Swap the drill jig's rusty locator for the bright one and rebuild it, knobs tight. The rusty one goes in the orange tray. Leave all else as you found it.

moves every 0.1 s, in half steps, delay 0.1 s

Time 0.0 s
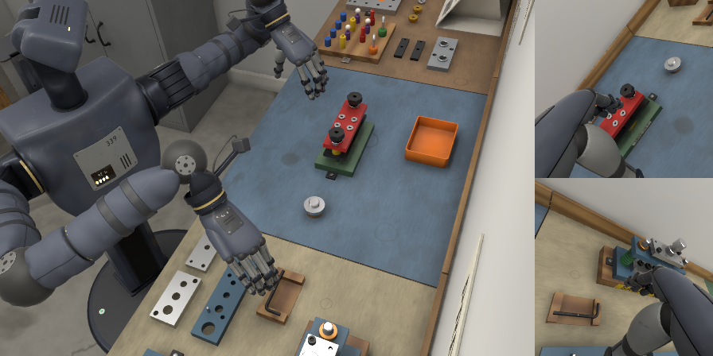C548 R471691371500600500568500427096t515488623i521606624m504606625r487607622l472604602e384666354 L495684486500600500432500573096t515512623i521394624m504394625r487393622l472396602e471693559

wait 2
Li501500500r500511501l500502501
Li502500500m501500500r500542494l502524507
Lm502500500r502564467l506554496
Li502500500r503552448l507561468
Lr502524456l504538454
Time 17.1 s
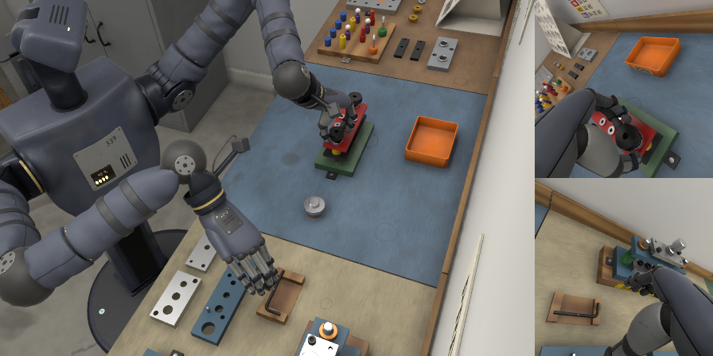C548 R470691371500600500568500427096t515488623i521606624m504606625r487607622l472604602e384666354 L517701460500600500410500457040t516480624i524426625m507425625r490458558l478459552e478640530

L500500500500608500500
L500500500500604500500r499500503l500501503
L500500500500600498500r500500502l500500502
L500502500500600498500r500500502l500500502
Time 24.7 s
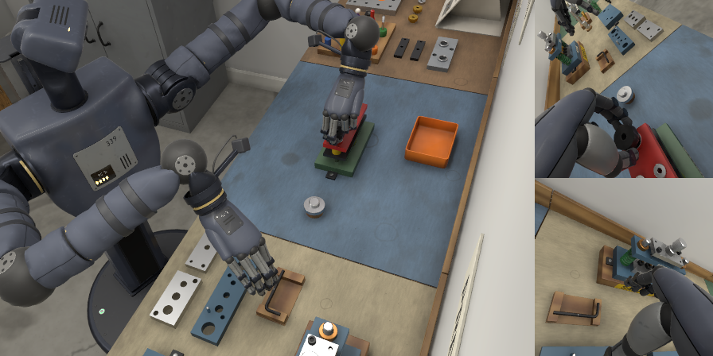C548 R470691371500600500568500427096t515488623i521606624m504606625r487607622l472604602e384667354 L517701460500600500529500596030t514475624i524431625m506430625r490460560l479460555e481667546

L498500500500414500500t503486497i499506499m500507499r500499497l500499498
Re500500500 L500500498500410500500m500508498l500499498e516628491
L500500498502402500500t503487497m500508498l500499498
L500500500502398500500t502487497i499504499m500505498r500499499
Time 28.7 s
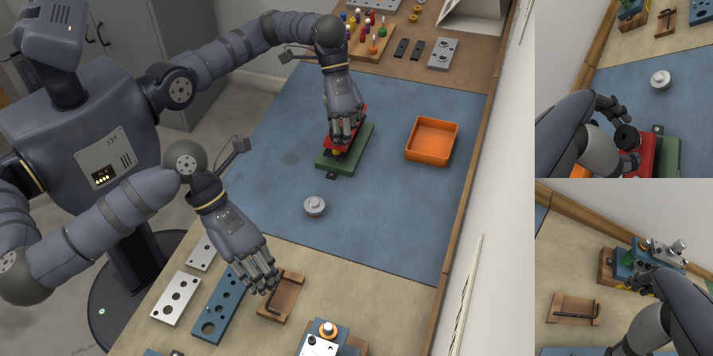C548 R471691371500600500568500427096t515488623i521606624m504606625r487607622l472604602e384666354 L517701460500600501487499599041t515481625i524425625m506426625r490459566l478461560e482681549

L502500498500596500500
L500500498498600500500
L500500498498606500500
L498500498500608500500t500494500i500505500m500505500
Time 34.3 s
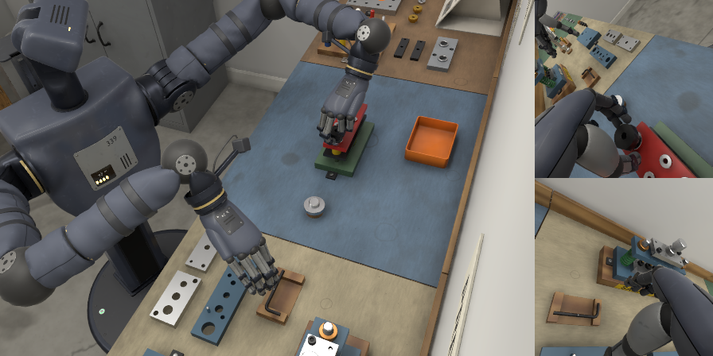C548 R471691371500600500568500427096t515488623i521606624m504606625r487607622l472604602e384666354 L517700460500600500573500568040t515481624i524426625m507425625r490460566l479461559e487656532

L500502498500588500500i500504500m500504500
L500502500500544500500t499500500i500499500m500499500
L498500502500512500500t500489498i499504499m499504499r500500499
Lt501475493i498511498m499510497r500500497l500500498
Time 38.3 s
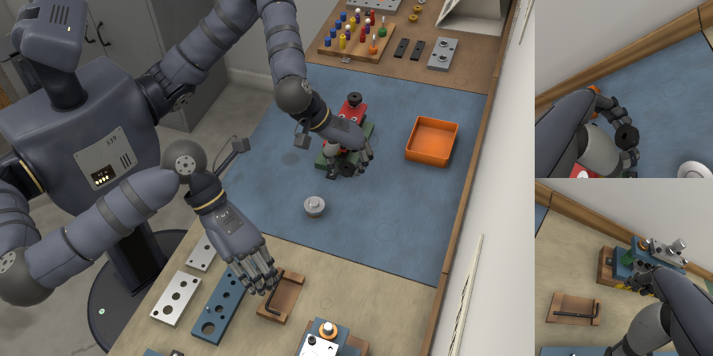C548 R470691371500600500568500427096t515488623i521606624m504606625r487607622l472604602e384666354 L520706432500600501401499511031t515476624i524430625m506430625r490457556l478459551e483637513

L510556422498536500500
L507554434498530500500e528534455
L504548450498522500500e529546471
L503538474498514500500e521536485
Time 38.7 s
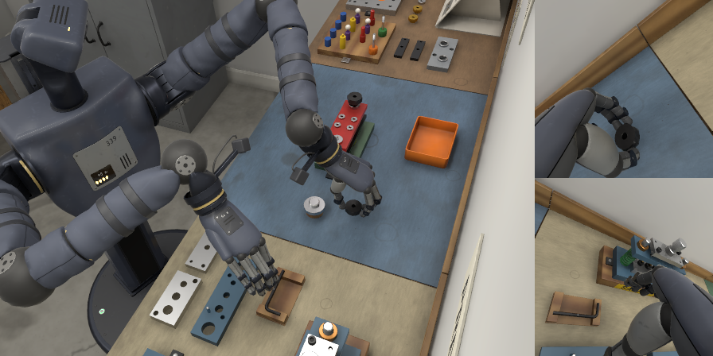C548 R470691371500600500568500427096t515488623i521606624m504606625r487607622l472604602e384666354 L522717416500600501407500536030t515476624i524430625m506431625r490457556l478459551e489642500

L502528490t501485496i498508498m500507498e510518495
L500514498t500495499i499503499m500502499
Lt500501500i500499500m500499500
Lt500502500i501498500m500498500
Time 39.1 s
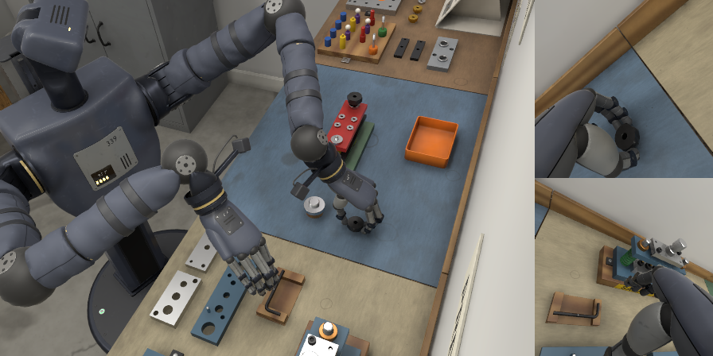C548 R471691371500600500568500427096t515488623i521606624m504606625r487607622l472604602e384666354 L523724412500600500409500541031t515476624i524430625m507430625r490457556l478459551e492647498

L500500500t500503500i501497500m500497500
Lt500504500i500496500m500496500
Lt500504500i500496500m500496500r500501502l500500503
Li499497500r500502506l500501503
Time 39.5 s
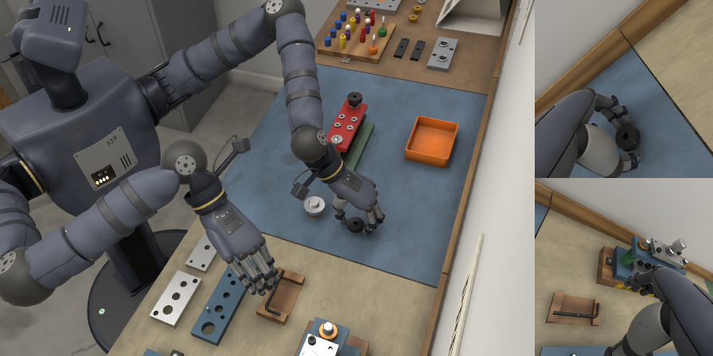C548 R470691371500600500568500427096t515488623i521606624m504606625r487607622l472604602e384666354 L523724412500600500409500541039t515480624i524426625m507426625r490457556l478459551e492647498

Lr500501504l501502506
R500494500e500494500 L500494500e500494500
R500482500e500482500 L500482500r500500502l500500503e500482500
R500468500e500468500 L498468500l500500502e500468500
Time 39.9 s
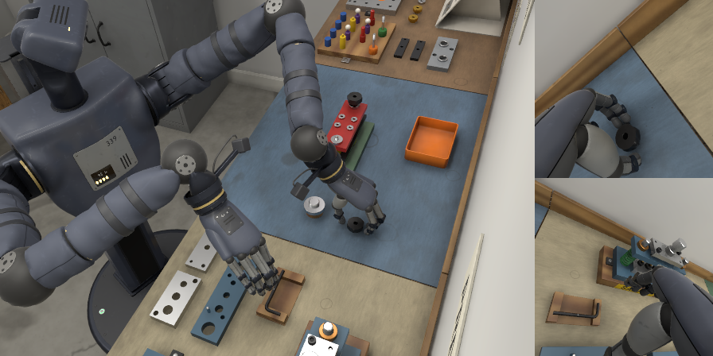C548 R471690371500600500568500427096t515488623i521606624m504606625r487607622l472604602e384665354 L523723412500600500409500541043t515482624i524424625m507424625r490459561l479461557e492645498

R498458500e500460500 L498458502r500500502l500500502e500460502
R498450500e500454502 L500450500r500500502e498456502
R500450500e500456502 L500450500r500500502e498458502
R500456500e502460502 L500456500r500500502e500460502
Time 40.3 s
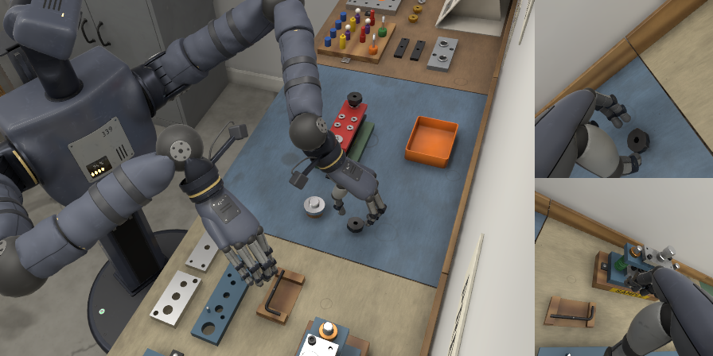C548 R470682371500600500568500427096t515488623i521606624m504606625r487607622l472604602e384657354 L523714412500600500409500541043t515482624i524424625m507424625r490459563l478461559e491638498

R500460500e500460500 L500462500e500462500
R500464500e500462500 L500464500r500501501e500462500
R500462500e500462500 L498462500r500501501e500462500
R500464500e500464500 L498462500e500462500
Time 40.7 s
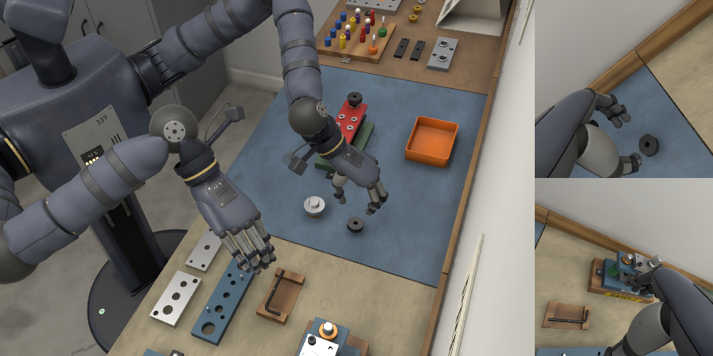C548 R471671371500600500568500427096t515488623i521606624m504606625r487607622l472604602e384646354 L523704412500600500409500541043t515482624i524424625m507424625r490459565l478461559e491627499

R498462500e500462500 L500462500e500462500
R498464500e500464498 L500466500e502464500
R500462500e500460500 L500462500e502460500
R500458500e500458500 L500458500e500458500
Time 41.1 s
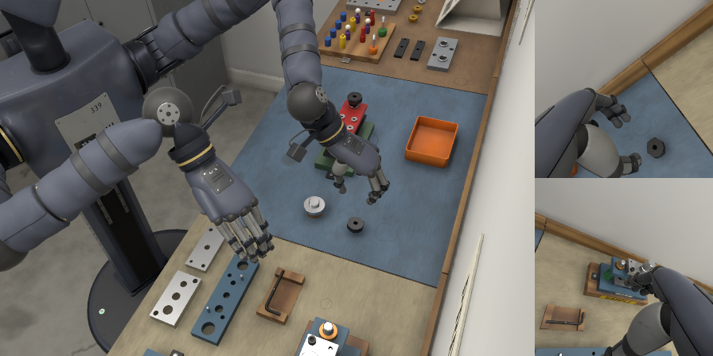C548 R470663371500600500568500427096t515488623i521606624m504606625r487607622l472604602e384638354 L523696412500600500409500541043t515482624i524424625m507424625r490460566l478461559e492619498

R500456500e500458500 L500456500e500458500
R500458500e500458500 L498458500e500458500
R500464500e500462500 L500464500e500460498
R500474500e498468498 L500474500e502466496
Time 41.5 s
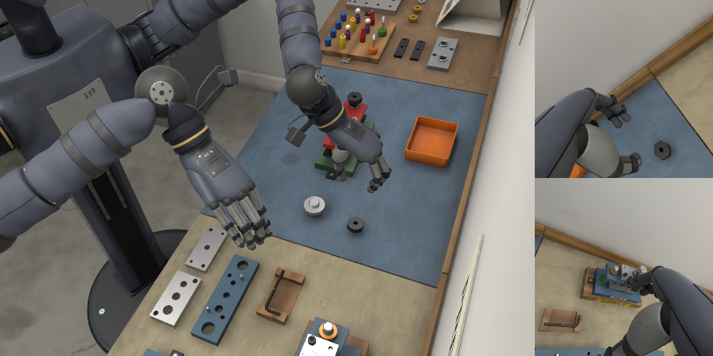C548 R471655371500600500568500427096t515488623i521606624m504606625r487607622l472604602e384631354 L523687412500600500409500541043t515482624i524424625m507424625r490460566l478461559e491612499

R500486500 L500486500e502480498
hold
hold
hold
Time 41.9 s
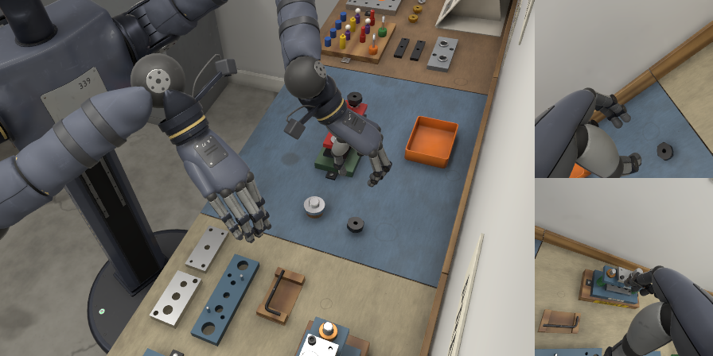C548 R471651371500600500568500427096t515488623i521606624m504606625r487607622l472604602e384626354 L523684412500600500409500541043t515482624i524424625m507424625r490460566l478461559e492607498

R498498500
Lt500501500i500499500m500499500
L500508510500502500500
L501522524500506500500
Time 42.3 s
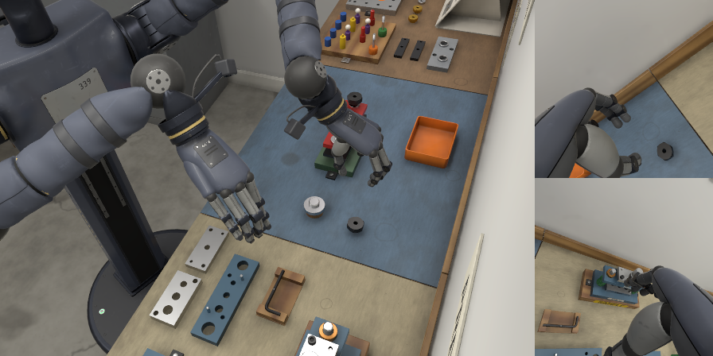C548 R470651371500600500568500427096t515488623i521606624m504606625r487607622l472604602e384626354 L523684412500600500409500541044t515482624i524424625m507424625r490460566l478461559e492607498

L507526550500512500500
L510520581500518500500
L511516603500522500500
L511510609500524500500
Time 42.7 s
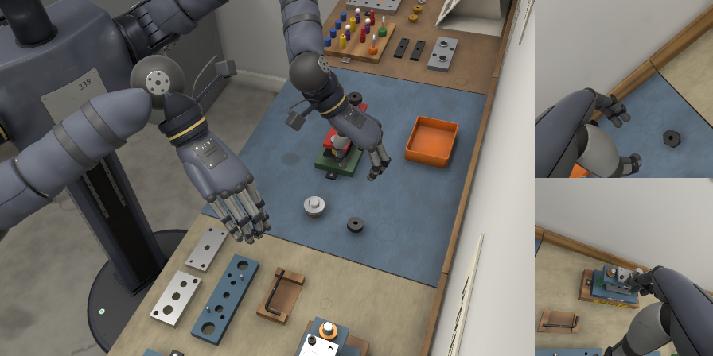C548 R471651371500600500568500427096t515488623i521606624m504606625r487607622l472604602e384626354 L524689426500600500414500551045t515483624i524423625m507423625r490460566l478461559e492614518

L509506609500524500500
L511504607500522500500
L509504601502522500500
R500500500 L507506594502522500500e452684578
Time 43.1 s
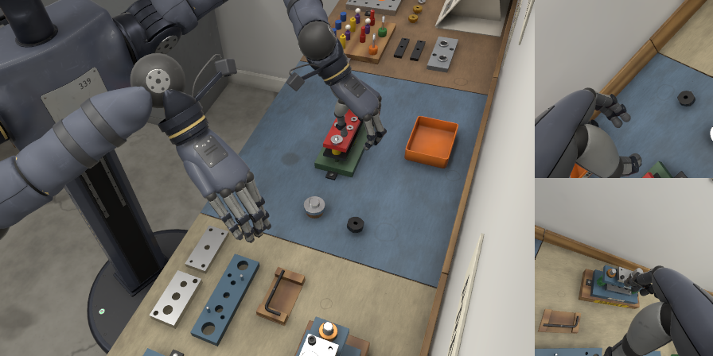C548 R470651371500600500568500427096t515488623i521606624m504606625r487607622l472604602e384626354 L527691450501600499424501565045t515483624i524423625m507423625r490460566l478461559e484640546

L509506595502522502500e443680549
L513508605502522502500e438644529
L511508607502524500500
L511514609504522500500
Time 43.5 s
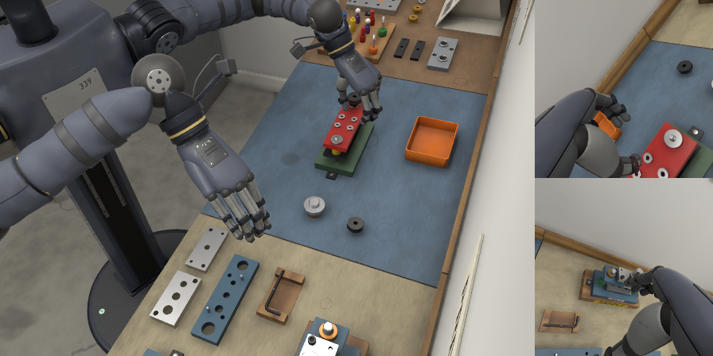C548 R471651371500600500568500427096t515488623i521606624m504606625r487607622l472604602e384626354 L529692471500600499437501578045t515483624i524423625m507423625r490460566l478461559e471673553

L509520597502520500500
L507526568502514500500
L504530540502508500500t500495500i500504500m500504500
L503528518
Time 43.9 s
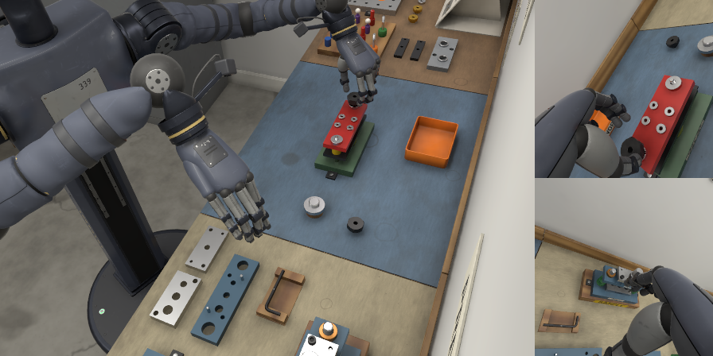C548 R470651371500600500568500427096t515488623i521606624m504606625r487607622l472604602e384626354 L530696487501600499447501585045t515483624i524423625m507423625r490460566l478461559e464682555

L502522504t500495500i500504500m500504500
L500510500t500496500i500504500m500504500
Lt500496500i500504500m500504500
Lt500501500m500504500
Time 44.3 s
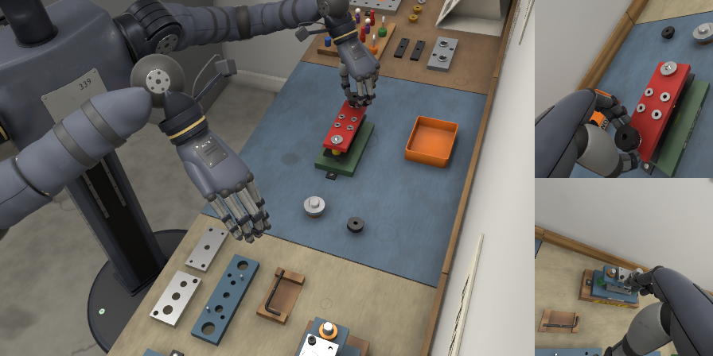C548 R470651371500600500568500427096t515488623i521606624m504606625r487607622l472604602e384626354 L530701490500600500448501586034t515478624i524428625m507428625r490460566l478461559e462684555

Lt500497499i500501500m500501499
Lt502480495i499508498m499509497r500500498l500500499
Lt504464487i498516496m499516494r500500497l501500497
Lt505459482i498520494m499519492
Lt505460483m499519492r500500497
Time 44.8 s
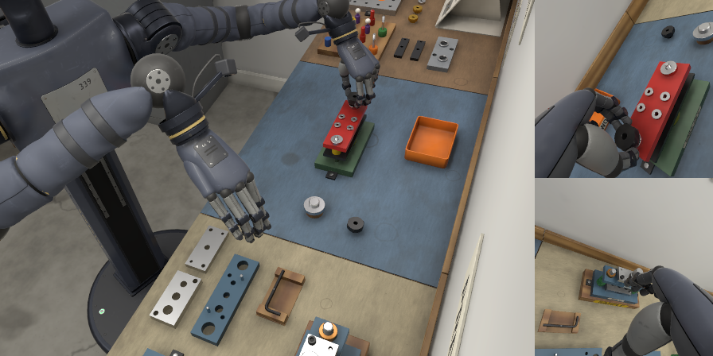C548 R470651371500600500568500427096t515488623i521606624m504606625r487607622l472604602e384626354 L530701490500600500448500586030t515475624i524430625m506430625r490460564l479461557e462684555

Li497521494m499520492r500500497l500500498
L500498498500498500500l500500498
L500498500502462500500t505460482i497521493m500520492r500500497l500499498
L500500500502418502500
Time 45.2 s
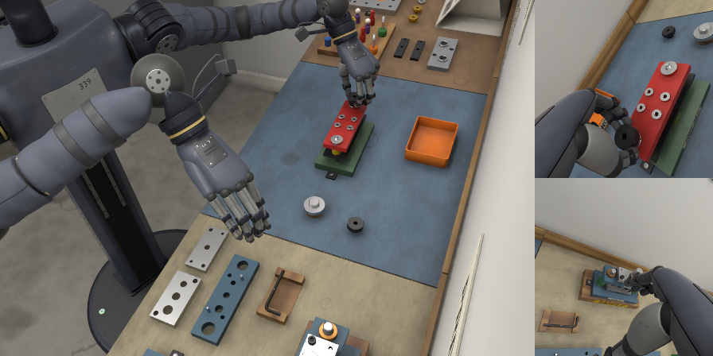C548 R470651371500600500568500427096t515488623i521606624m504606625r487607622l472604602e384626354 L530701490500600500445500583029t515475624i524430625m505431624r490460561l479460555e462684555

L500500500500396500500r500499497l500499498
L500500500500392500500
L500500500500390500500
L500500500500390500500t504465486i497518494m500517493r500499499l500500499
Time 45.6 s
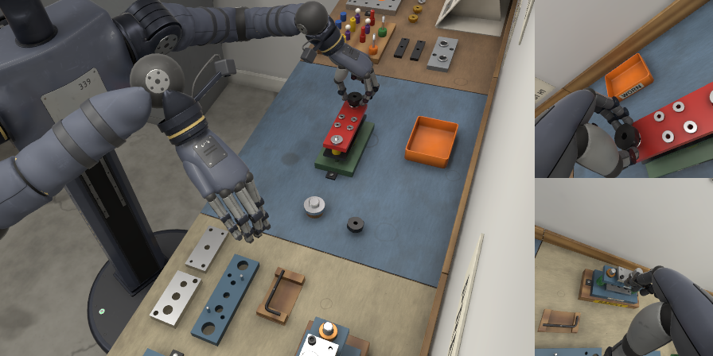C548 R470651371500600500568500427096t515488623i521606624m504606625r487607622l472604602e384626354 L530701490500600500401500511029t515474624i525431625m506431625r490459558l479459553e464683554

L500500498500398500500t501485496i498507498m500507498e569444473
L500500498500406500500t499500500i499500500m500500501r500500501l500500501
L500500500500422500500t501500500i500501500m500501500r500501501l500500501e560434471
L500500502500450500500t501499500i500501500
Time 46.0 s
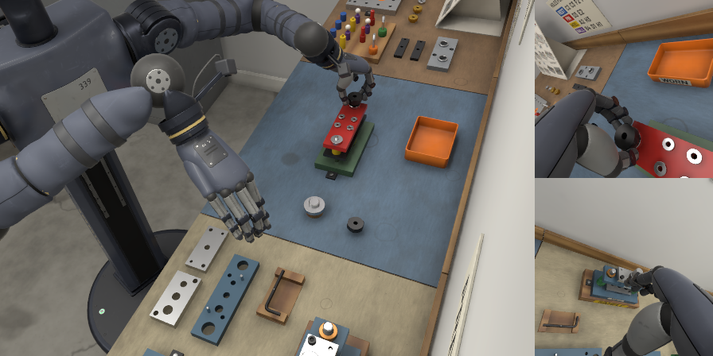C548 R471651371500600500568500427096t515488623i521606624m504606625r487607622l472604602e384626354 L531701489500600500417500444033t514477624i525429625m506429626r491459558l478459553e478670548

L500500502500472502500t502493499i499501500r499501508l501502507e521478485
L498500502500480502500t502484497i498504499m500505498r499500506l501501505e514482493
L498500500500482500500t503475494i498509498m500510497r500499502l501500501e514478491
L500500500500482500500t503470491i498513497m500513496r500500497e514474491
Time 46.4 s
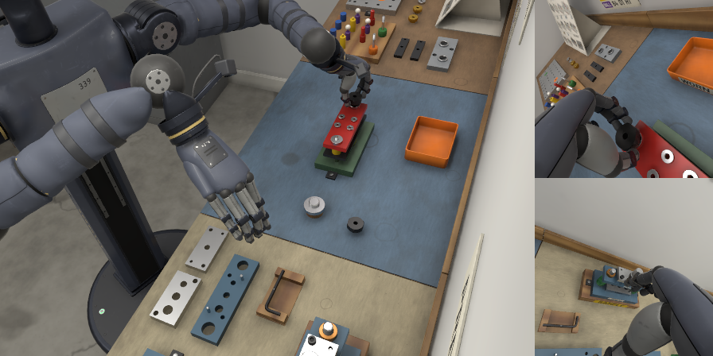C548 R470651371500600500568500427096t515488623i521606624m504606625r487607622l472604602e384626354 L530701490500600500428500431031t515476624i524429625m506430625r490460564l479461558e481667546

L502500500498482500500t503472491r500500497e514468491
L502498500498484500500t503475492i498512497m500511496r500500497l500500498e512466495
L500500500500484500500t503478494i499510498m500509497l500500498e512470493
L500500500500482500500t502481495i499509498m500508497r500499497l500500498e515468487
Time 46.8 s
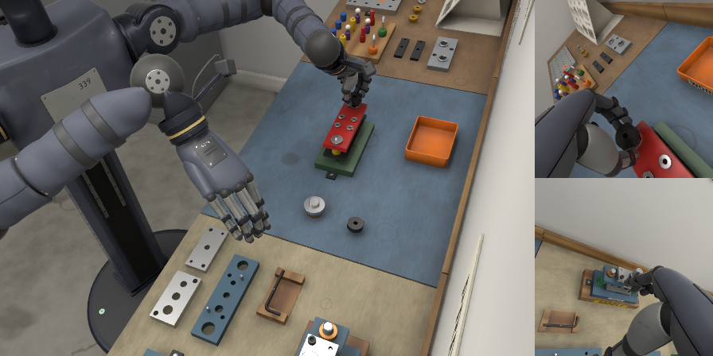C548 R470651371500600500568500427096t515488623i521606624m504606625r487607622l472604602e384626354 L530701490500600500438500422030t514475624i524430625m506430625r490459560l479460555e484660544

L500500500500482502500t502482495i499508498l500499498e512468491
L502500500498482500500t502484496i499507498m500507498r500499498l500499498e510474491
L500500500500482500500t502485496r500499498l500499498e513474489
L500500500500482500500i499506499m500506499e513474489
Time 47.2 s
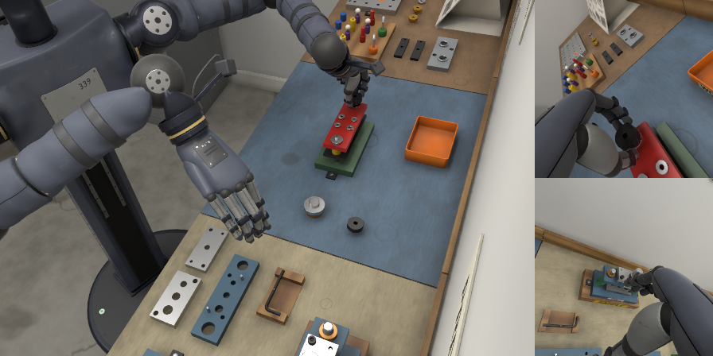C548 R470651371500600500568500427096t515488623i521606624m504606625r487607622l472604602e384626354 L530701490500600500450500414030t513475624i524430625m506430625r490459558l478459552e487654542

L500500500500480500500m499507498r500499499l500499499e511478489
Re500500500 L500500500500482500500t503482496i498507499e509478488
Re500502500 L500500500500482502500e509478488
Re500502500 L500498502500482502500r499499499e509480488
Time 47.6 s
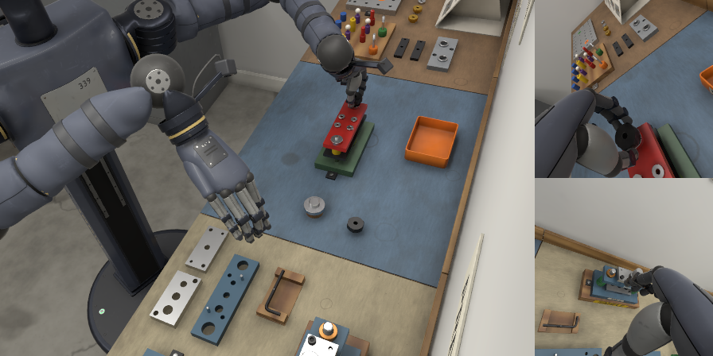C548 R470651371500600500568500427096t515488623i521606624m504606625r487607622l472604602e384626354 L530701489500600500462500407030t514475624i524429625m506430625r490458556l478458551e489649539

L500500502500482500500t502483496i499508498
Re500500500 L500500502500482500500e507484488
L500500502500482500500t502485496i500507498m500506498
L500498502500482500500i499506499e505486486
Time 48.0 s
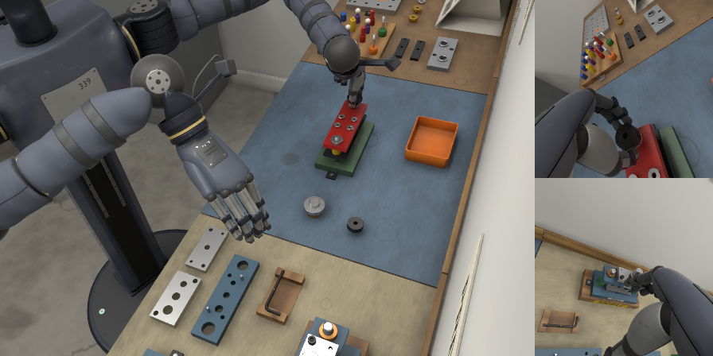C548 R470651371500600500568500427096t515488623i521606624m504606625r487607622l472604602e384626354 L531701489500600500476500403030t514475625i524430625m506430625r490457556l478458551e490645537

L500500502500482500500t502486497
Re498500500 L500500500500482500500t502484496e507486488
L500498502500458500500t502483496e511472473
L500498502500420500500t502484496e518470459
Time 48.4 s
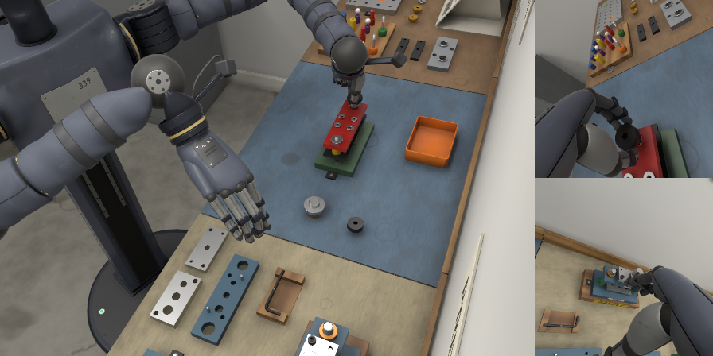C548 R470651371500600500568500427096t515488623i521606624m504606625r487607622l472604602e384626354 L530701490500600500492500400031t514476625i524430625m506430625r490457556l478458551e492642534

L500500502502422500500t501492498i500503499m500503499e514474465
L498500502502456500500t501500500i500499500m500499500
L498498502500512500500t500502500i500498500m500498500
L498498502498570500500t501503500i500497500m500497500
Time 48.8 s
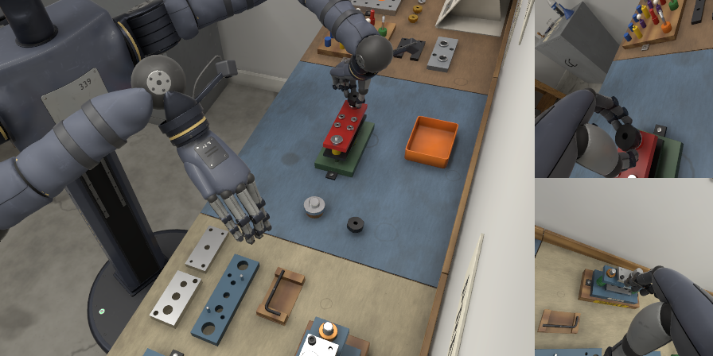C548 R471651371500600500568500427096t515488623i521606624m504606625r487607622l472604602e384626354 L531701490500600501533500406033t513477625i524429625m506429625r490457556l478458551e494637528

L498500502498600500500t500503500i500496500m500496500
L498500500500608500500i500498500m500498500
L500500498502610500500
L500500498500610500500t500502500r500501502l500501501
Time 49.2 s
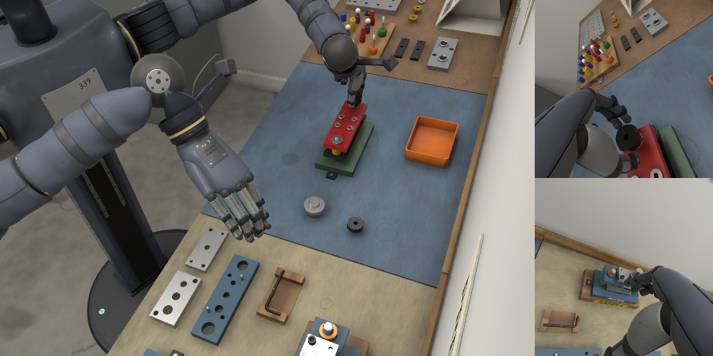C548 R470651371500600500568500427096t515488623i521606624m504606625r487607622l472604602e384626354 L531701490500600500450500413040t514480625i524426625m506426625r490457556l478458551e488642541

L498500500500608500500t501501500r500502506l501502505
L498498502500608500500t501500500r500501504l500501503
L500500502500608500500m501500500r501503504l501502505
L500500502500606500500r501502504l500500503e419550564
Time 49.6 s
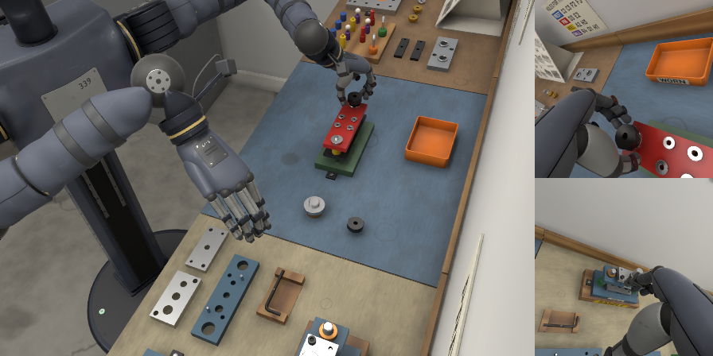C548 R470651371500600500568500427096t515488623i521606624m504606625r487607622l472604602e384626354 L530701490499600500405499468040t515481625i524426625m506426625r490459560l478459554e477650554

L500500500498600500500
L500502500498594500500r500500502l500500502e448500535
L500502502498590500500r499499503l501501502e467462526
L500500500498586500500l501501502e485458513
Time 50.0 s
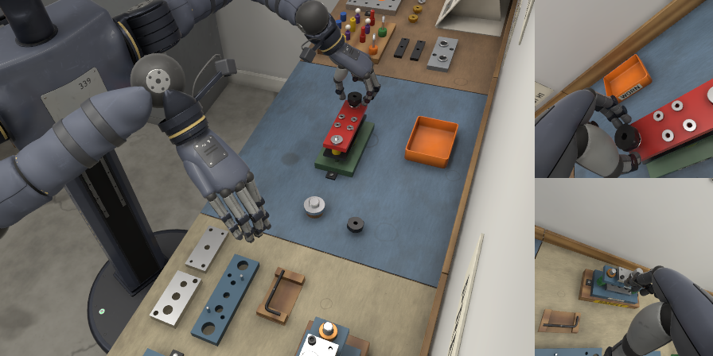C548 R470651371500600500568500427096t515488623i521606624m504606625r487607622l472604602e384626354 L530701490500600501413499549040t515481625i524426625m507426625r490460564l478460558e461653566

L502498500498582500500
L502498500498582500500
L502500500498582500500
L502500500500584500500
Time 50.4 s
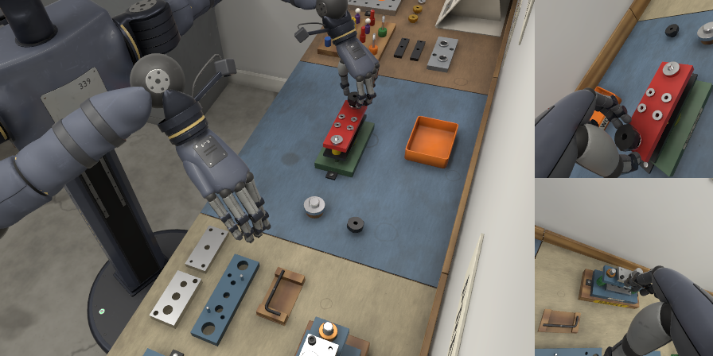C548 R470651371500600500568500427096t515488623i521606624m504606625r487607622l472604602e384626354 L530701490500600500452500587040t515481625i524426625m507426625r490460566l479461560e462651566

L500500500500594500500
L500500498500604500500t500497500i500502500m500502500
L500500498500608500500t500494500i500505500m500505500
L500500498500606500500
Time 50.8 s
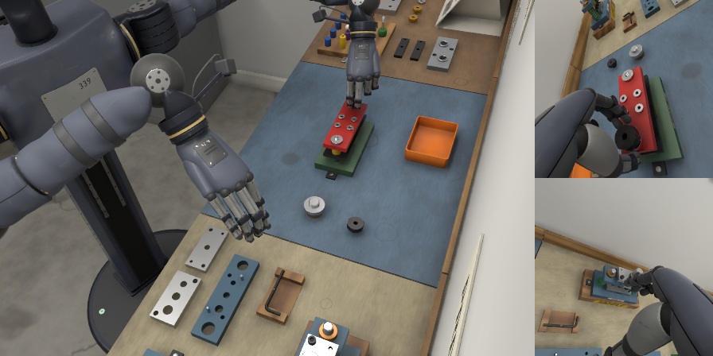C548 R470651371500600500568500427096t515488623i521606624m504606625r487607622l472604602e384626354 L531701490500600500533500595036t515479625i524428625m507428625r490460566l479461560e477648554

L500500498500576500500t500499500i500502500m500502500
L498500500500536500500t501488497i499504499m500504498r500500499l500500499
L498500502502478500500t501475492i499510497m499509496r500500497l500500497
L498500502502422500500t501473491i499511497m499510496l501500497
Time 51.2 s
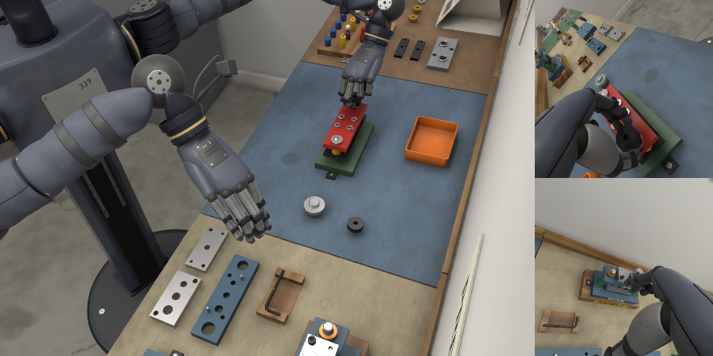C548 R471651371500600500568500427096t515488623i521606624m504606625r487607622l472604602e384626354 L531701490500600499561500579032t516477625i524430625m506430625r490460566l479461559e483646547

L496498500500396500500t501478494i499510498m500509498r500500497e428526569
L498498500500392500500t502478494i498510498m500510498r500500497l501499498
L498498498500398500500t504476493i498511498m500512497l500500498
L498498498500406498500i498511497r500500497l500500498e444508539
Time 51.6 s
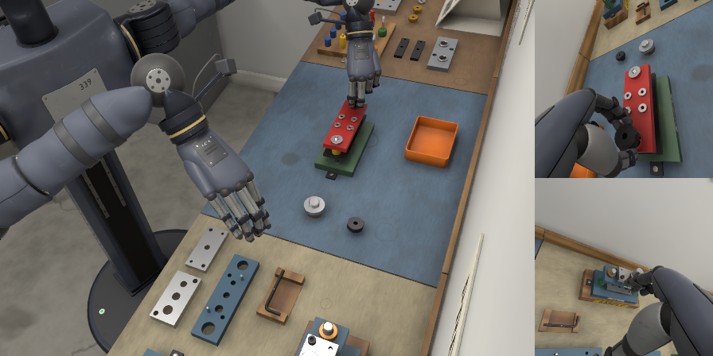C548 R470651372500600500568500427096t515488623i521606624m504606625r487607622l472604602e384626354 L531701490499600500490500599030t513475624i524431625m506430625r490460562l479460556e471650560

L500498498500412498500t505477493m500511496r500500497l500500498
L500498498500418498500t504480495i499509498m500509497l500499498
L498498500500422500500t504482495i499508498m500508497r500499497l500499498e486498507
L498500500500420500500i499507498l500499498
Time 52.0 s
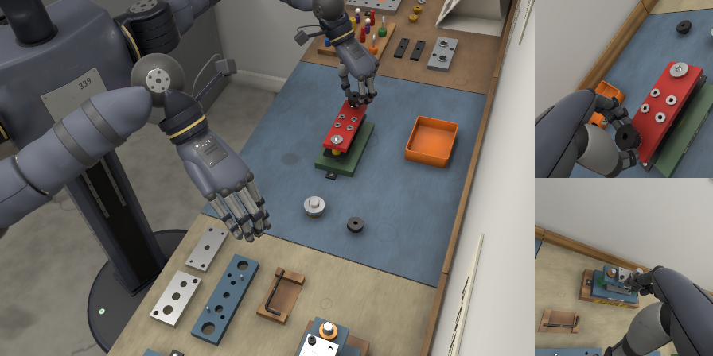C548 R470651371500600500568500427096t515488623i521606624m504606625r487607622l472604602e384626354 L530701490500600500426500568030t514475624i524431625m506430625r490460559l478460553e461650567

L500500498500416500500t503484496m500508498e512504493
L500498498500414500500m500507498r500499499l500499499
L500498498500408500500t503482495i498509498m500509497l500499499
L500500498500400502500r500498499
